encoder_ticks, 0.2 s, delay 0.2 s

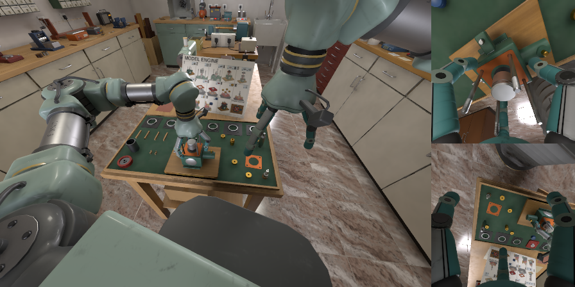R joints 111 14 -76 104 -111 128 140, 383 -3 292, 0 0 -100, 0 100 0, 142, tips 0 -82 147, 71 41 147, -71 41 147. L joints 92 55 -89 122 -124 112 -46, 415 257 104, 0 0 -100, 24 -97 0, 92, tips 0 54 147, 47 -27 147, -47 -27 147. Torso joints 280. Base. Head 22 47. Camera 99 31 534, 63 25 -74, 37 -93 0
3309,2203,1179,3229,784,3503,3638,142,0,-82,147,71,41,147,-71,41,147,3092,2675,1040,3435,632,3323,1526,92,0,54,147,47,-27,147,-47,-27,147,280,0,0,2048,2294,2585

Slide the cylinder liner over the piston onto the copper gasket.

3309,2203,1180,3230,785,3503,3638,142,0,-82,147,71,41,147,-71,41,147,3188,2668,1057,3413,684,3403,1477,92,0,54,147,47,-27,147,-47,-27,147,280,0,0,2048,2294,2585
